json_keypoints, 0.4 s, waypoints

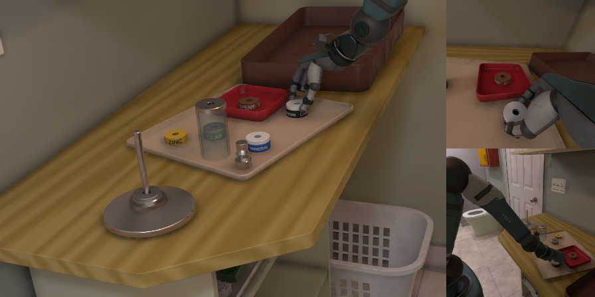R 503 -199 31, 41 24 -88, 49 -87 0, 27, tips 15 16 124, 15 72 125, 7 44 63. Base. Camera 374 1159 565, 20 -89 -42, -98 -17 -10
{"arm": {"points": [453.4, -227.6, 136.0, 491.6, -178.9, 30.6, 514.6, -219.6, 30.5], "thumb": [15.3, 16.3, 124.3], "index": [15.5, 71.8, 125.3], "middle": [6.5, 44.3, 63.1]}, "base": [0.0, 0.0, 0.000]}

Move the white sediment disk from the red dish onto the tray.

{"arm": {"points": [452.7, -226.8, 135.9, 488.3, -172.3, 30.5, 518.1, -226.2, 30.7], "thumb": [15.2, 7.5, 124.4], "index": [14.9, 84.8, 125.3], "middle": [6.6, 42.8, 69.1]}, "base": [0.2, 0.0, 0.001]}
